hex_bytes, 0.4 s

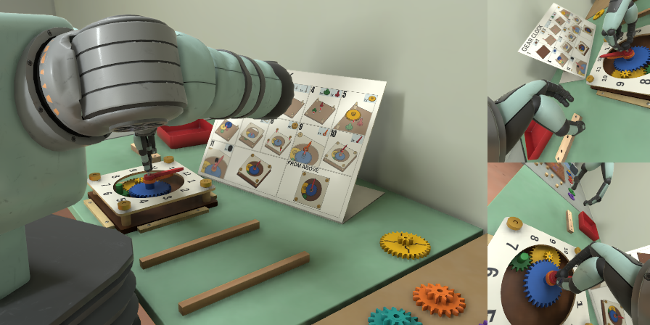R -220 372 978, 3 100 0, -2 0 100, 6, tips 13 25 104, 13 51 105, 6 37 55. L -324 309 1160, 1 100 0, -99 1 -11, 40, tips 13 -13 104, 20 -66 105, 5 -65 105. Base. Camera 461, -1 36 93, 100 2 0

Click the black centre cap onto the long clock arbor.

806801834800800800FFF800800800800800800800800800800800800800800800813800800800800800800800800800800800800
